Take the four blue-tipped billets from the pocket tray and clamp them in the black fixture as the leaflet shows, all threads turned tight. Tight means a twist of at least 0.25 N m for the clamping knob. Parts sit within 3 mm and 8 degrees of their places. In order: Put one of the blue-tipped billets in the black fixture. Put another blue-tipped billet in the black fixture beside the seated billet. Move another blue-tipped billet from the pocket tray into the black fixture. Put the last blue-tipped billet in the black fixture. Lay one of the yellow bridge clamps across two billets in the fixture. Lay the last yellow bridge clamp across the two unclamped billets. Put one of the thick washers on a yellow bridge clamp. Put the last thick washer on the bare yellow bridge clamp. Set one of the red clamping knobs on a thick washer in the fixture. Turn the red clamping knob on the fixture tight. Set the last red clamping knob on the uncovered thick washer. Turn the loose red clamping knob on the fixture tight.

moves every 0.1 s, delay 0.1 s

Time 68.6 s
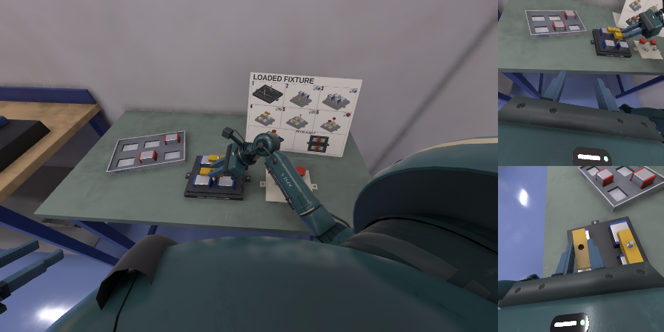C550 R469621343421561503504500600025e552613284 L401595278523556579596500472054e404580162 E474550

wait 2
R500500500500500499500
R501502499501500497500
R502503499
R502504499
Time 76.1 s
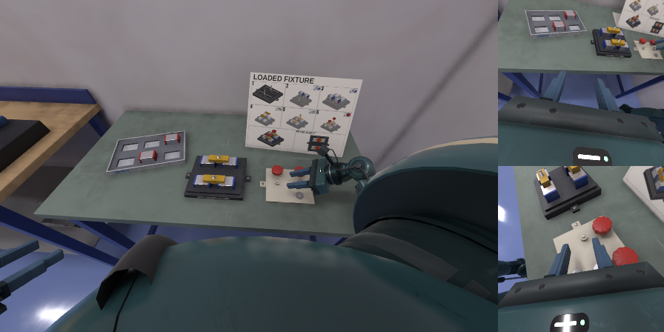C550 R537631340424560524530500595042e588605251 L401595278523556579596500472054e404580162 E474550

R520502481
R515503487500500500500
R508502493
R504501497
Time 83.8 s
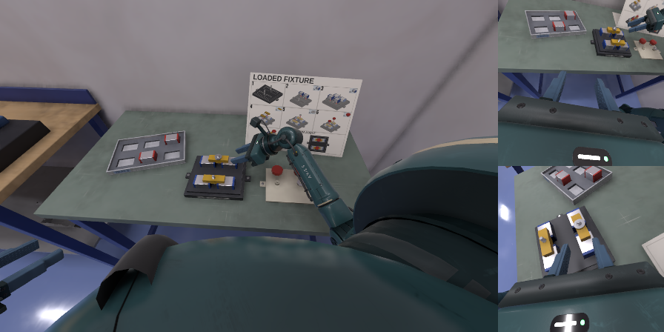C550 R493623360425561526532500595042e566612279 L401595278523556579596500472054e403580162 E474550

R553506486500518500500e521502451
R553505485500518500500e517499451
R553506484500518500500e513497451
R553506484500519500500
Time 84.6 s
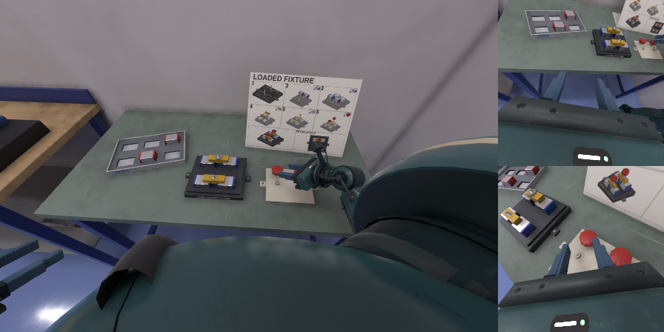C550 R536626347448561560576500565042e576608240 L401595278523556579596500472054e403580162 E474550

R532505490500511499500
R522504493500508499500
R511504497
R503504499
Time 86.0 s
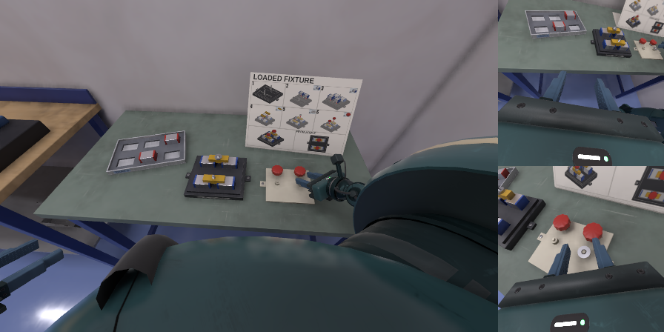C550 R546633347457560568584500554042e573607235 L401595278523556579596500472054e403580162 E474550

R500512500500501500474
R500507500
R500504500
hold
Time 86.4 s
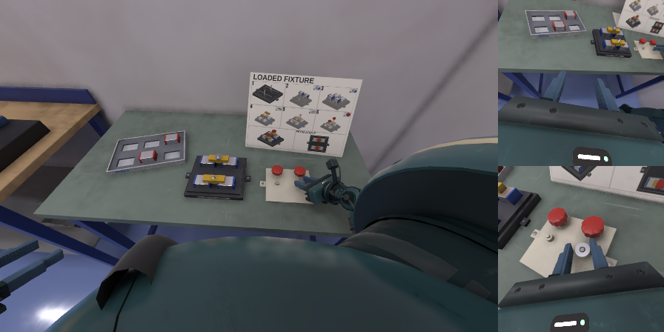C550 R546638347458560568585500553027e572607235 L401595278523556579596500472054e403580162 E474550

hold
hold
R497491500499498500500
R491482500499496500500
R474477500500491500500
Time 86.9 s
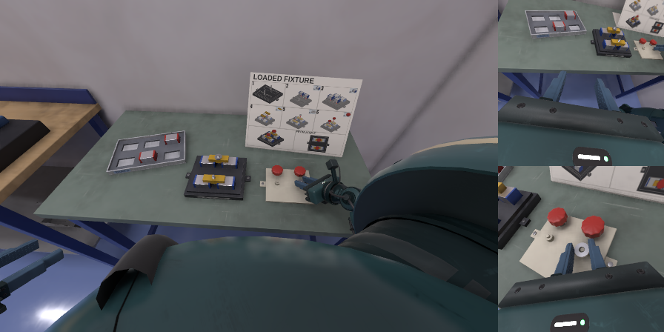C550 R545635347457560567584500554027e573607236 L401595278523556579596500472054e403580162 E474550

R459481500500486500500e501505517
R451485500500483500500e500507523
R448487499500481500500e501507527
R448489498500481500500e501507530
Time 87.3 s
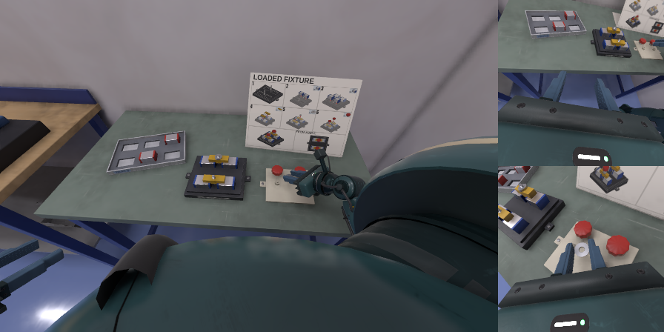C550 R529628347445561557572500570027e573610245 L401595278523556579596500472054e404580162 E474550

R448490498500481501500e498507533
R448491498500481501500e495506535
R448490498500481500500e491505537
R449490498500481500500e488504539
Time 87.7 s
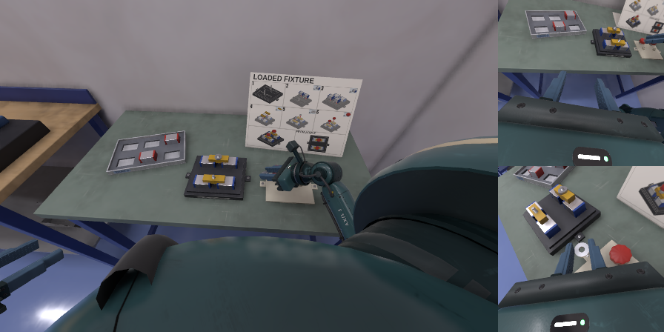C550 R507625346431561540550500586027e571613259 L401595278523556579596500472054e403580162 E474550

R449490497500481500500e485503540
R450490497500481500500e481502540
R451490497500482501500e478500538
R453493496500483501500e477498535
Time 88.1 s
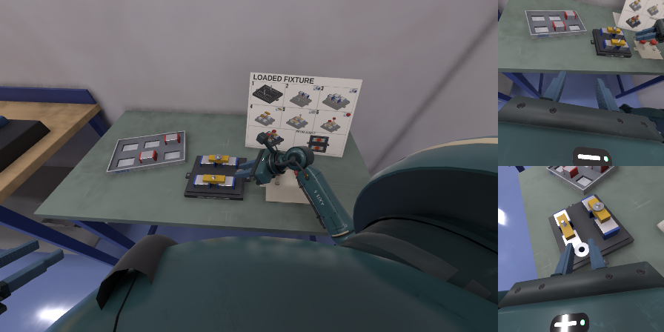C550 R487621345423561520525500597027e564613275 L401595278523556579596500472054e403580162 E474550

R459497497500485500500e477496529
R470502498500489500500
R482506499500493500500
R492507499
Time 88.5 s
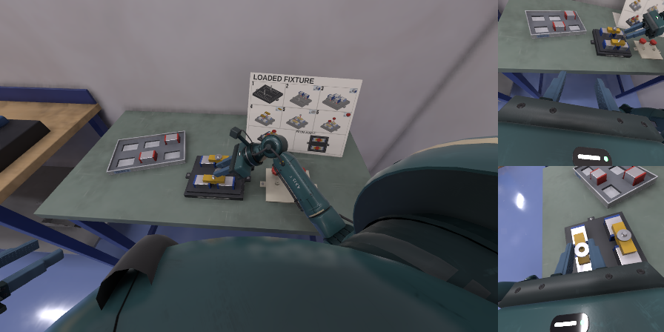C550 R472621344421561505507501600027e557612284 L401595278523556579596500472054e404580162 E474550

R497505499500499500500
R500503500
hold
hold
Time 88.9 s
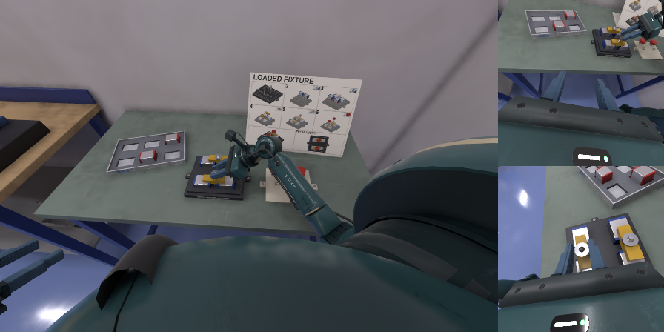C550 R471623344421561503505500600027e556612285 L401595278523556579596500472054e404580162 E474550

R500500500
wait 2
R499500499
R497500499
R496501499
R495502499
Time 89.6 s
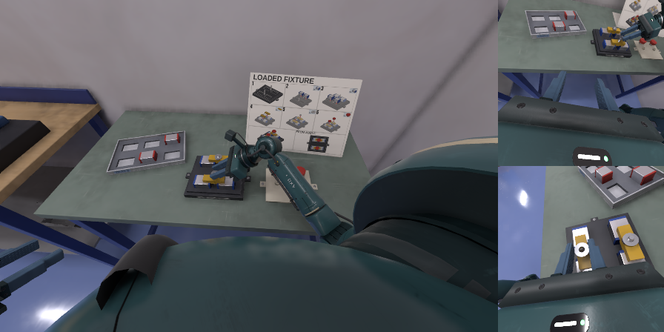C550 R470623343421561504505500600027e556612284 L401595278523556579596500472054e404580162 E474550

R496503499
R498504499
R500505500
R501506500
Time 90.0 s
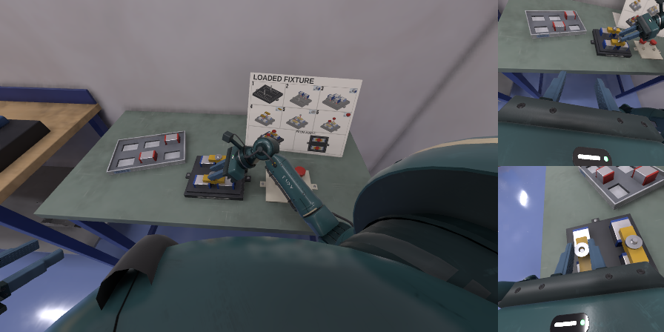C550 R469624343421561504505500600027e555612284 L401595278523556579596500472054e404580162 E474550

R501505500
R501505500
R500505500
R500506500
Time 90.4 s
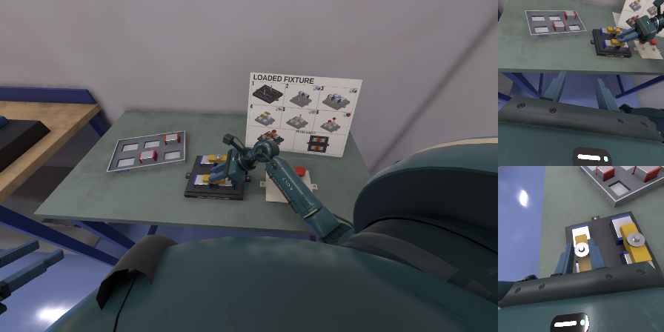C550 R469626343421561503505500600027e556613283 L401595278523556579596500472054e404580162 E474550

R500504500
hold
R500500500
hold
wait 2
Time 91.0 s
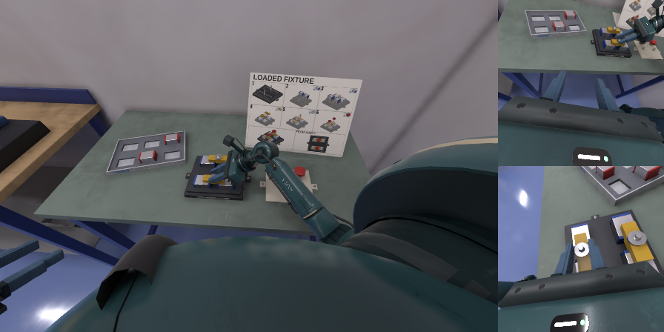C550 R469627343421561503505500600027e556613283 L401595278523556579596500472054e404580162 E474550

hold
hold
R501500500500500500515
hold
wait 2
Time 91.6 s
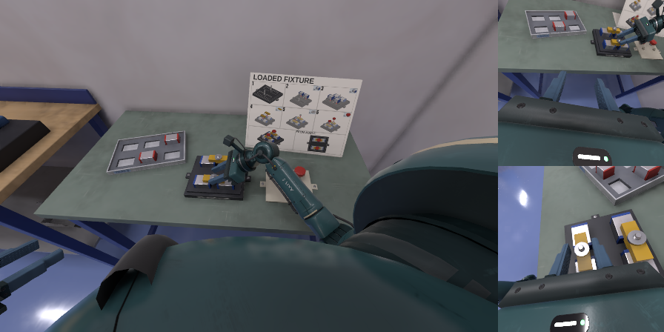C550 R469627343421561503505500600042e556613283 L401595278523556579596500472054e403580162 E474550

hold
hold
R503492501500499498500
R507485502501497496500
R516487505502495492500
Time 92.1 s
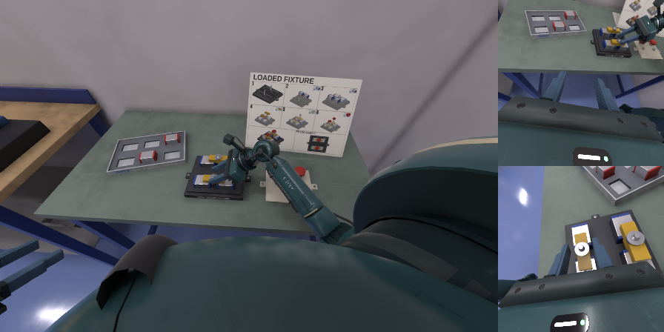C550 R470624343422563503503500600042e557612286 L401595278523556579596500472054e404580162 E474550

R525495506503493489518
R530500507504491487500
R531502508504490485500e514488521
R532504508504490485500e513488520
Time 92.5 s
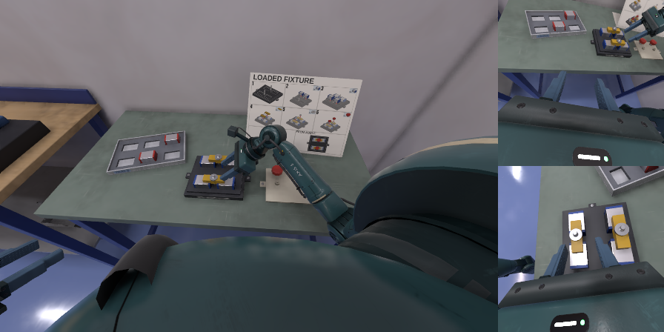C550 R482623346435576498491495599060e563607294 L401595278523556579596500472054e403580162 E474550

R532505509504491485500e514488518
R533505509504491485500e515487518
R533505509504491485500e514486517
R533505509504490485500e513486515
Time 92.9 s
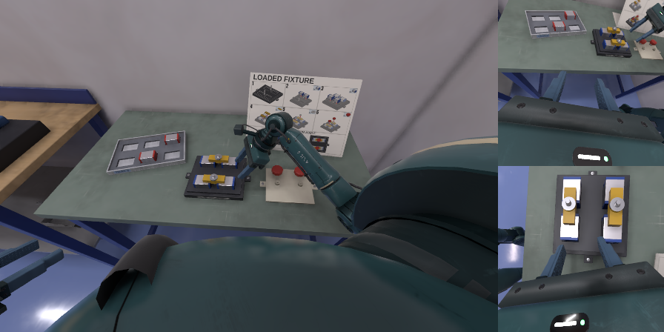C550 R496625350453588495477493597060e569602301 L401595278523556579596500472054e403580162 E474550

R533505509504490485500
R533505509504490484500
R533505509504491484500
R532504510504491485500e518481514
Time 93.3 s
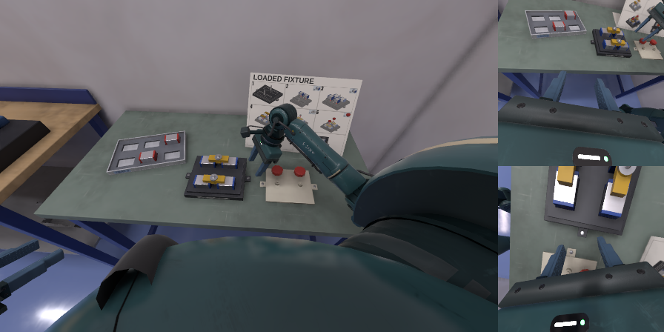C550 R510627354475597495462495592060e575596307 L401595278523556579596500472054e404580162 E474550

R532503510504491486500e519480513
R531503509504491486500e516483510
R527503508504492488500e513484508
R520503506503494491500e511486507
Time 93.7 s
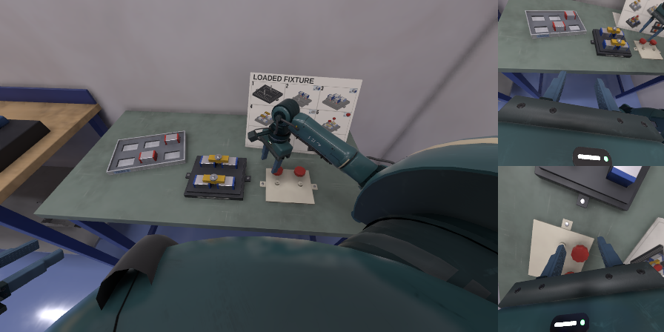C550 R523628358494600498450499586060e582589311 L401595278523556579596500472054e404580162 E474550

R513503505502497494500e508489505
R506504502
R502503501500499499500
R500503500
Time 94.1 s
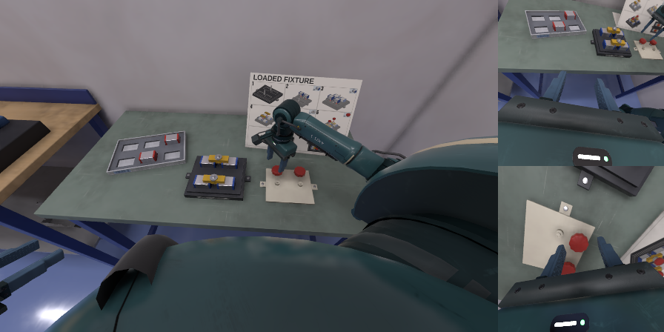C550 R527630359500600500447500585060e584586312 L401595278523556579596500472054e404580162 E474550

R499502500500500500500
hold
hold
hold
R505505499500499499500
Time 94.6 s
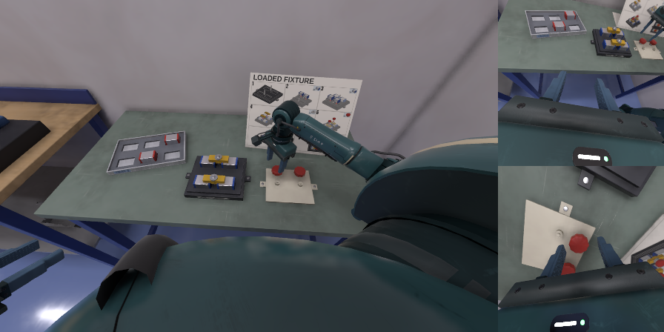C550 R526630359500600500447500585060e583586312 L401595278523556579596500472054e404580162 E474550

R509512499500499498500
R509518499499499498500
R506521500
R502518500500500499500
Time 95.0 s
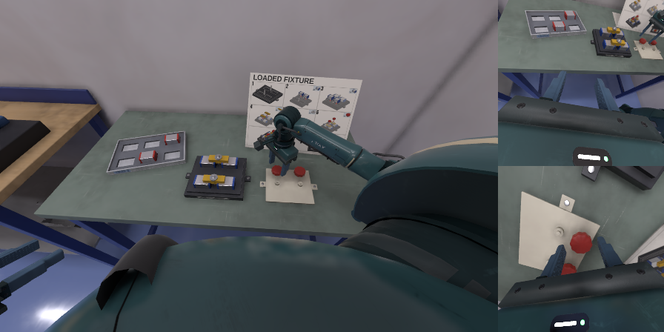C550 R530637359502600499446502584060e585587311 L401595278523556579596500472054e404580162 E474550

R501512500500500499470
R500507500500500500500
R500504500
hold
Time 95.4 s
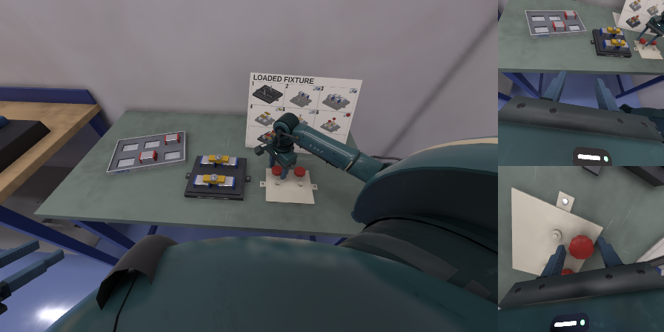C550 R530640359503600499446503584060e585588310 L401595278523556579596500472054e404580162 E474550

hold
hold
hold
hold
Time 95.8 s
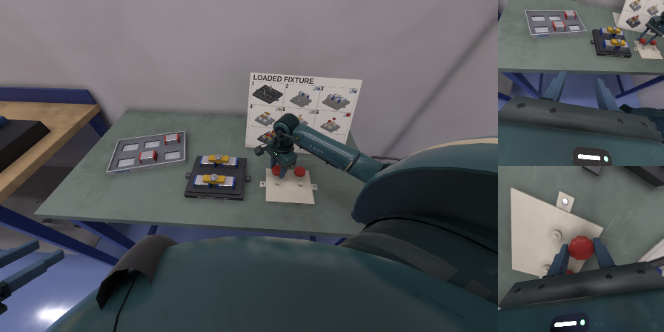C550 R530640358503600499446503584043e585588310 L401595278523556579596500472054e404580162 E474550

hold
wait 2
R497490500500498500500
R493480501500496500500
R484478503501491500500
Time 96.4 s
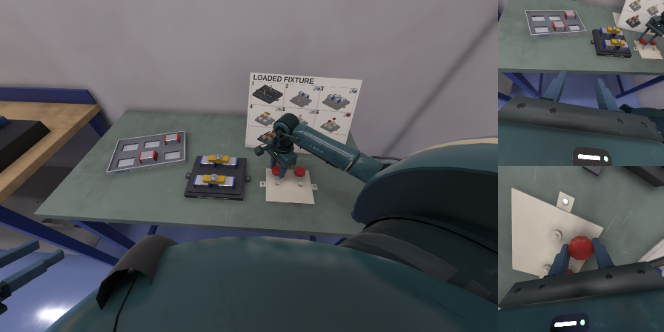C550 R529638358503600499444503583042e584587312 L401595278523556579596500472054e404580162 E474550

R475482504500486500500
R468486504500482500500
R467488505500481500500e472500514
R467490505500482500500
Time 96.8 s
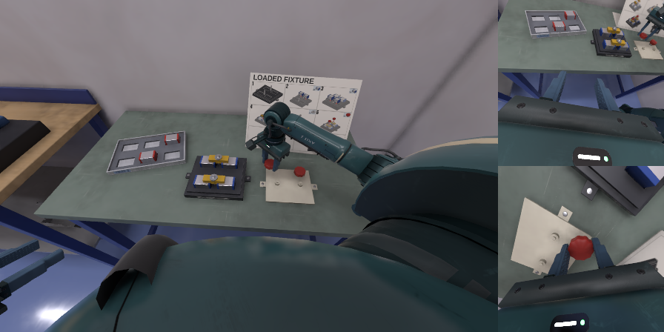C550 R519631360503600499428503570042e575586318 L401595278523556579596500472054e404580162 E474550

R467490505500482500500
R468490505501481500500
R468491505501481500500
R468491505500482500500
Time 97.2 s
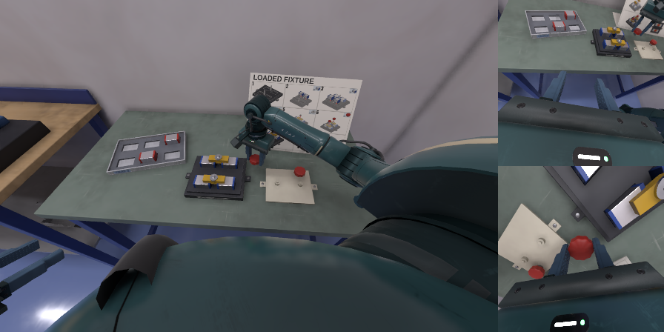C550 R505627363503600500412503548042e563584323 L401595278523556579596500472054e404580162 E474550

R467491505500482500500
R467491505500481500500
R467491505501481500500e469492507
R467491505501482500500
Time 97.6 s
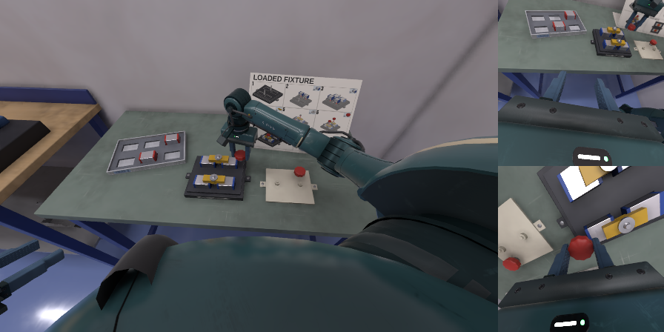C550 R492624365504600500403504523042e551580327 L401595278523556579596500472054e404580162 E474550

R468491504500482500500
R470492504500483501500
R473493503500485501500
R479495503501488500500
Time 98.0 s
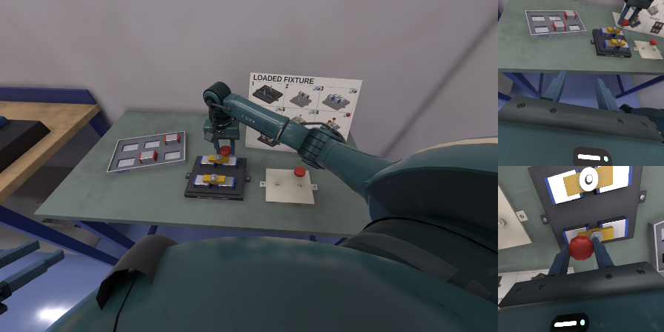C550 R479620367503600500400503498042e539575329 L401595278523556579596500472054e404580162 E474550

R486496502501492500500
R493500502500496500500
R498503501
R500503500
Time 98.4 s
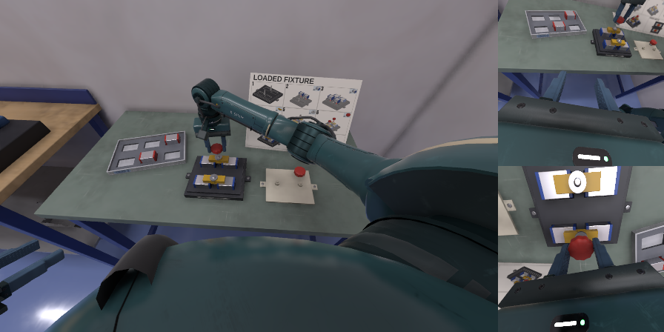C550 R474620368503600500401503488042e535573330 L401595278523556579596500472054e404580162 E474550

hold
hold
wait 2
R500501500
R500503500
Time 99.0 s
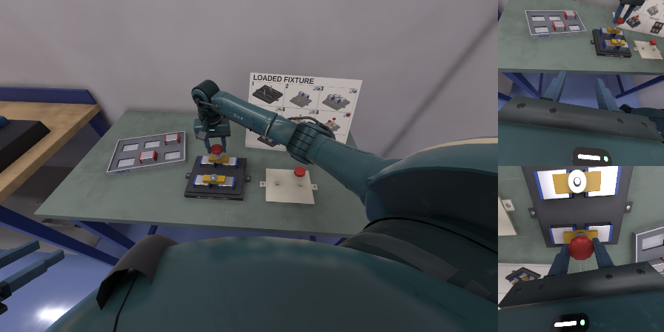C550 R474620368503600501401503488042e535573330 L401595278523556579596500472054e404580162 E474550

R500505500
R500506500
R500506500
R500506500
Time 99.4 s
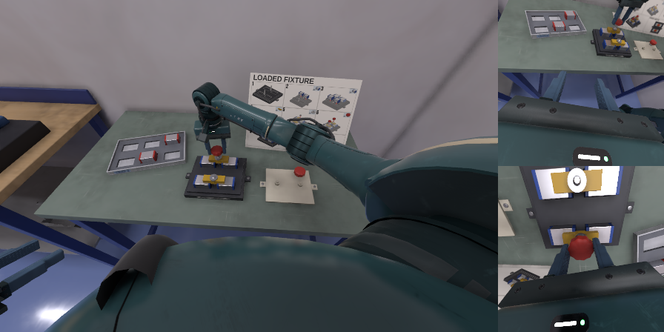C550 R474623368503600500401503488042e535574329 L401595278523556579596500472054e404580162 E474550

R500506500
R500506500
R500505500
R500500500
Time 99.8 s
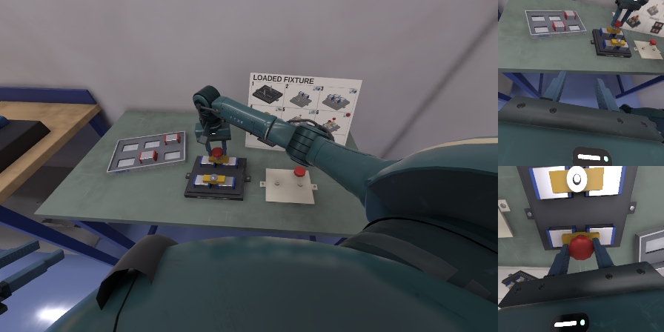C550 R474624368503600501401503488042e535574329 L401595278523556579596500472054e404580162 E474550

hold
hold
hold
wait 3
R500500500499504501500
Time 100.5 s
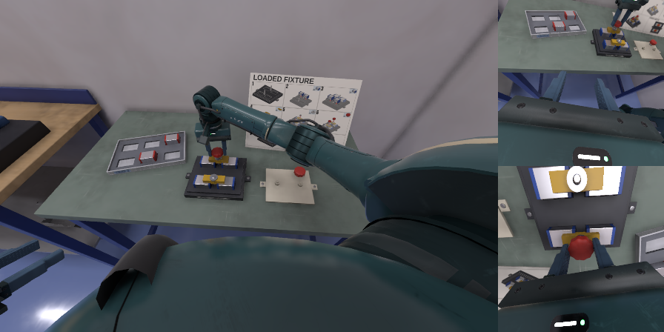C550 R474624368503600501401503488042e535574329 L401595278523556579596500472054e404580162 E474550

R500501500499523501500
R500501500500543500500
R500501500500554500500e496509494
R500501500500557501500
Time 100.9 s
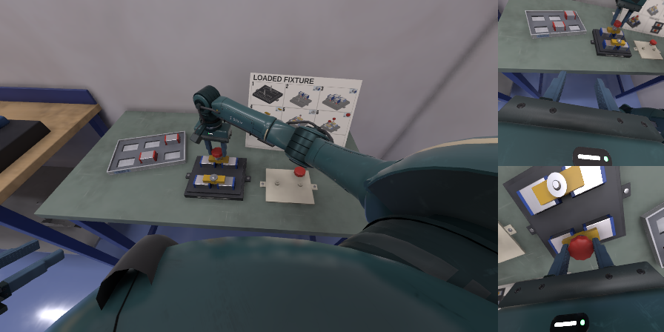C550 R474624368503600500408503538042e534576328 L401595278523556579596500472054e404580162 E474550

R500501500500558500500e499504497
R500501500500558500500
R500501500500557501500e501500500
R500501500500557500500
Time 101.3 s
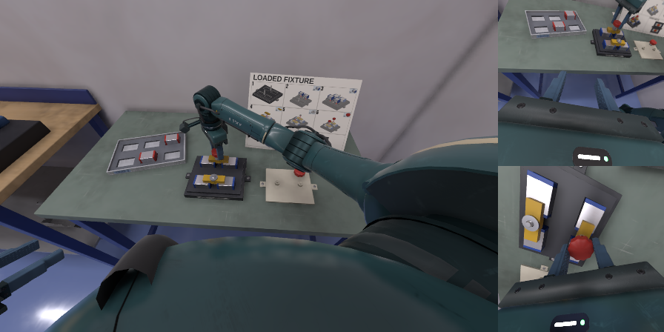C550 R474624368503600500465501594042e534577327 L401595278523556579596500472054e404580162 E474550

R500501500500557500500e501499501
R500500500500558500500
R500500500500557500500e501500501
R500500500500557500500
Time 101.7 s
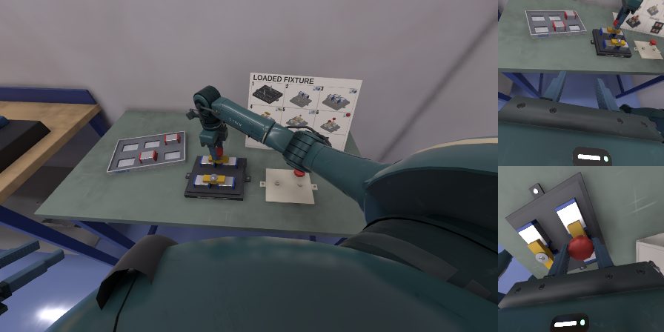C550 R474624368503600500545498590042e534578327 L401595278523556579596500472054e404580162 E474550

R500500500500557500500e501499501
R500500500500558500500
R500500500499558500500e501499500
R500500500499557500500
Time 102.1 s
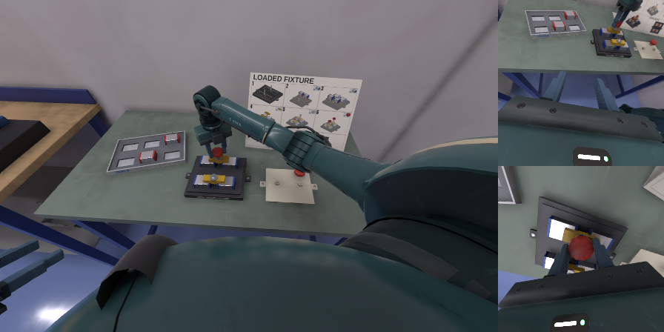C550 R474624368503600500596497528042e533578327 L401595278523556579596500472054e404580162 E474550

R500500500500557500500e501499500
R500500500500557500500
R500500500500557500500e502499500
R500500500500557500500
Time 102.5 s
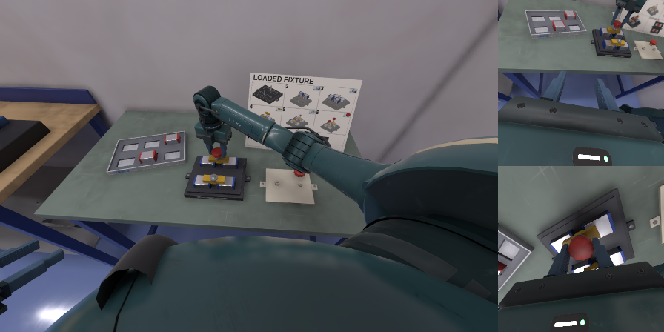C550 R474624368503600500586497450042e533578327 L401595278523556579596500472054e404580162 E474550

R500500500500558500500e502499501
R500500500500558500500
R500500500500557500500e502499501
R501500500500555500500
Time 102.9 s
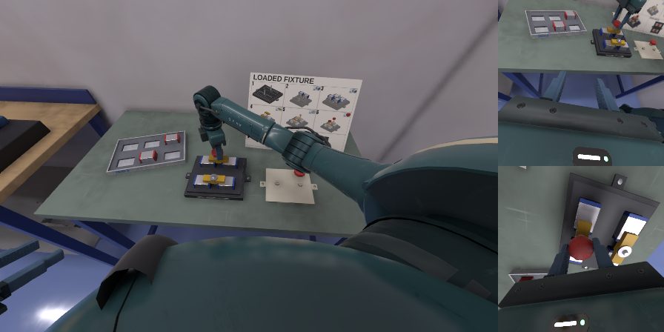C550 R474624368503600500522499402042e533578327 L401595278523556579596500472054e404580162 E474550

R501500500500544500500
R501500500500530500511
R501500500500515500500
hold
